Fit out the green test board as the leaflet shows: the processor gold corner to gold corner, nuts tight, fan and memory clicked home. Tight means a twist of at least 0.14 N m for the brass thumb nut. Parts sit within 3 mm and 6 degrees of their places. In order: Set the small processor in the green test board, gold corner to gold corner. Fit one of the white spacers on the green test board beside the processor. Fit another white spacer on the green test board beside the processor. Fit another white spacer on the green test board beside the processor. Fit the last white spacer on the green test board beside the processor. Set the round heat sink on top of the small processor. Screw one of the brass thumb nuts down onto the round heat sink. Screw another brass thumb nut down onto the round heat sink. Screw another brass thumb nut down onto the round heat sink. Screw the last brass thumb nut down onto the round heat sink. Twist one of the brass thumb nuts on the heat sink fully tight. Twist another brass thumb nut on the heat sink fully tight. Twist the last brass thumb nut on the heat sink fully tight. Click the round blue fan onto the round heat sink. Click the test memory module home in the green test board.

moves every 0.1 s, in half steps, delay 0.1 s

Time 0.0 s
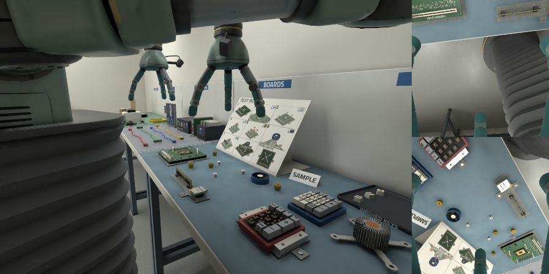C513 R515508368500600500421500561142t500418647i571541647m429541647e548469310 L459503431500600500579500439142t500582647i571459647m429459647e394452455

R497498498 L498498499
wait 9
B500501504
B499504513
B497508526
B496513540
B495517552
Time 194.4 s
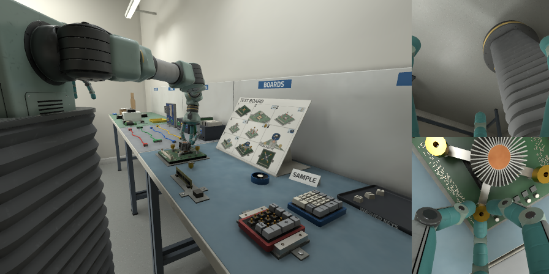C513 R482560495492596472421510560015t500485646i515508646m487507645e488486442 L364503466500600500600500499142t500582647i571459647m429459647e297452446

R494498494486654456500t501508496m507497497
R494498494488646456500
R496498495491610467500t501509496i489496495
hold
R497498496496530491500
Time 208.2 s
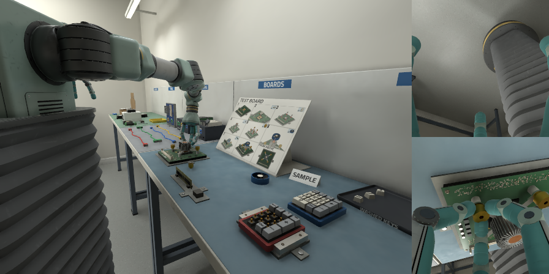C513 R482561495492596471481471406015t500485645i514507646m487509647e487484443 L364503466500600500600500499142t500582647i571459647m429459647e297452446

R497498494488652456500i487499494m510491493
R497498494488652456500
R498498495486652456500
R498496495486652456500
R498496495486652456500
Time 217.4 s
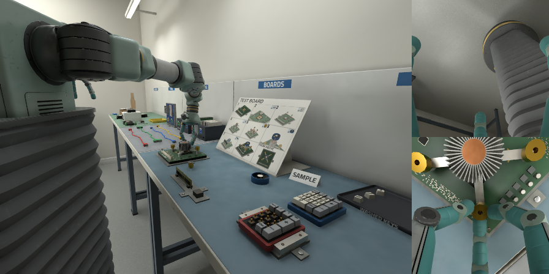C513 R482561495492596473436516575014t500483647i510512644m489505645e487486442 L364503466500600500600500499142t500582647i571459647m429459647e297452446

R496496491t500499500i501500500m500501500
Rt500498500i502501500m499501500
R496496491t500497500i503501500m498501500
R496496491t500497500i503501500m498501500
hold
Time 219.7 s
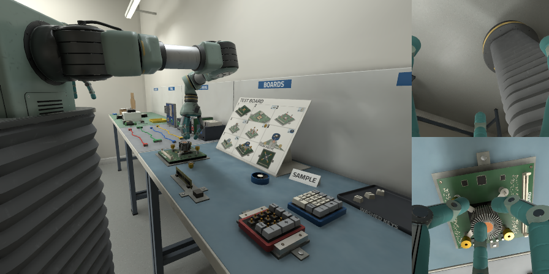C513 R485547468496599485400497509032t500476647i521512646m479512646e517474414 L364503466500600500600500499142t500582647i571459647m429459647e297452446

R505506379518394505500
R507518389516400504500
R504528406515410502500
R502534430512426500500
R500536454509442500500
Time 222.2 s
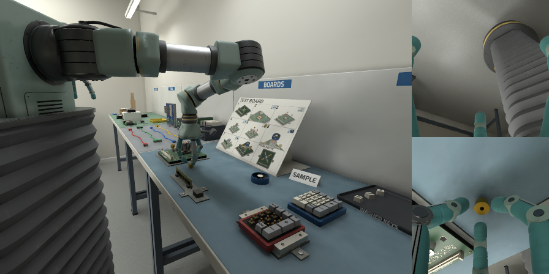C513 R487566441500600500435500424032t500476647i521512646m479512646e528480390 L364503466500600500600500499142t500582647i571459647m429459647e297452446

R498510499e498504508
hold
hold
hold
hold
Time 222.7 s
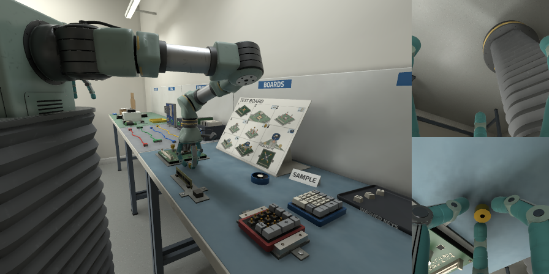C513 R487569441501600500435500424032t500476647i521512646m479512646e527481391 L364503466500600500600500499142t500582647i571459647m429459647e297452446

hold
Rt500505500i496498500m504498500
hold
Rt500505500m504498500
Rt500505500i496498500m504497500
Rt500505500m504497500
Rt500505500i496498500m504497500
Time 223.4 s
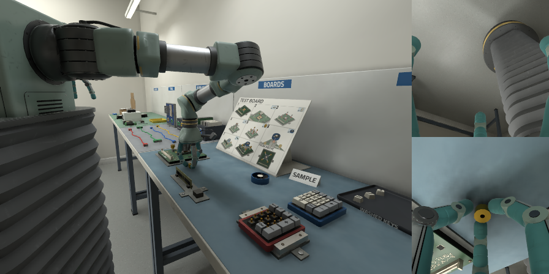C513 R487569441501600500435500424021t500482647i517510646m484510647e527481391 L364503466500600500600500499142t500582647i571459647m429459647e297452446

Rt500505500i500501500m500501500
Rt500503498i496498498m504498498
Rt500506496i491495495m510494495
Rt500509494i485491492m515491491
hold
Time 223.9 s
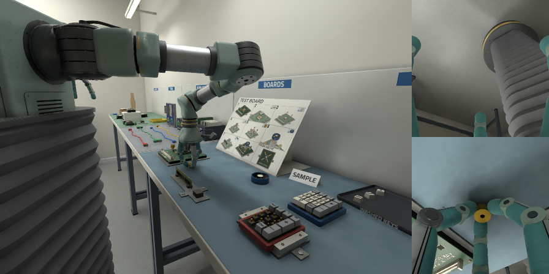C513 R487569441501600500435500424016t500486646i516509646m486508647e527481391 L364503466500600500600500499142t500582647i571459647m429459647e297452446

Rm513493493
Ri486493493m512493494
hold
Rt500509496
hold
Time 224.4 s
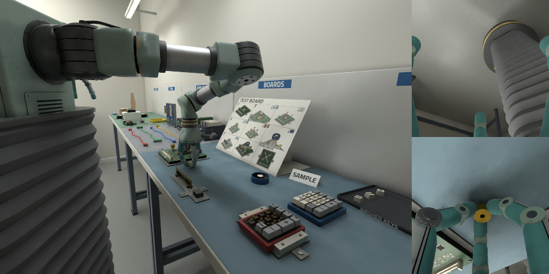C513 R487569441501600500435500424015t500487646i516508646m487508646e527481391 L364503466500600500600500499142t500582647i571459647m429459647e297452446

hold
R497486496
R497474496
R498458499500494500500
R497444501500482500500
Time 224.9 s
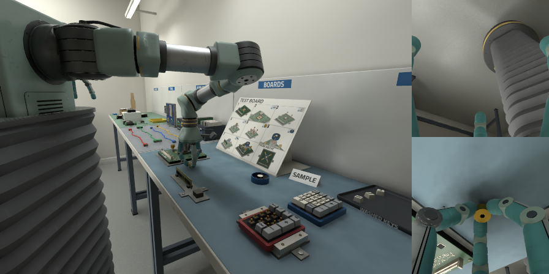C513 R487568441501600500435500424015t500487646i516508646m487507646e528481390 L364503466500600500600500499142t500582647i571459647m429459647e297452446

R494432506500456500500
R490422510500428500500
R484420521500406500500
R477424533500396500500
R468438546500392500500e482464554
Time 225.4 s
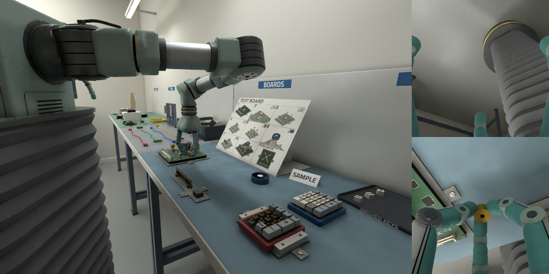C513 R486556442500600500460500408015t500487646i516508646m487507646e528478389 L364503466500600500600500499142t500582647i571459647m429459647e297452446

R462452557500390500500
R457470565500388500500
R455484569500390500500i485494493
R454500570500390500500
R454510566500394500500
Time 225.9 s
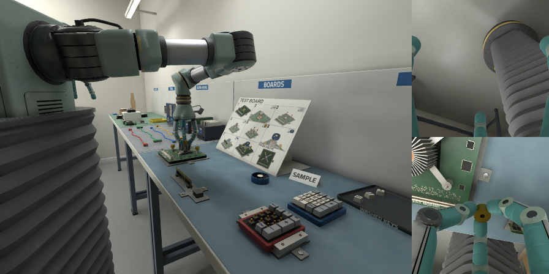C513 R480548453500600500530500405015t500487646i515508646m487507646e524472400 L364503466500600500600500499142t500582647i571459647m429459647e297452446

R462520557502406501500
R470524541502420501500
R481526526502440501500e476500539
R488522514503456499500
R493514505503472499500m513494493
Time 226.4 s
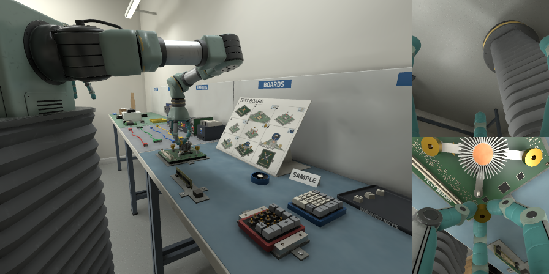C513 R473551464500600500579500438015t500487646i515509646m487507646e517470412 L364503466500600500600500499142t500582647i571459647m429459647e297452446

R497508501501482498500
R498502499
R499500497500496500500
hold
hold
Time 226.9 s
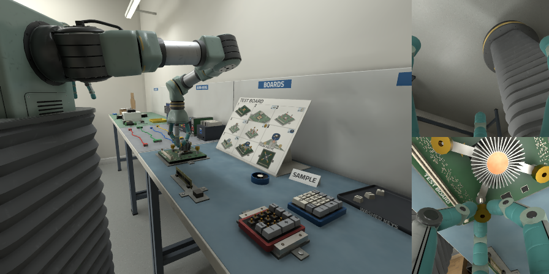C513 R473554465500600501586500450015t500487646i515509646m487508646e516470414 L364503466500600500600500499142t500582647i571459647m429459647e297452446

hold
R497498498
R497502498
R495506497
R497508496
R497510496
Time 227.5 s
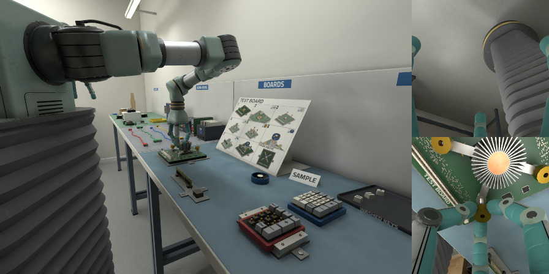C513 R472554464500600501586501449015t500487646i515509646m487508646e516471414 L364503466500600500600500499142t500582647i571459647m429459647e297452446

R497512496
R497514496
R499514497
R498512499t501508496i485492492m513494493
R498512499
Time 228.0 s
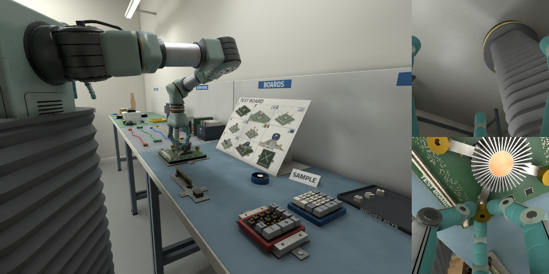C513 R472557464500600501586501449015t500487646i515509646m487508646e516472415 L364503466500600500600500499142t500582647i571459647m429459647e297452446

R497510498
R497508496
R497506498
hold
R498500499
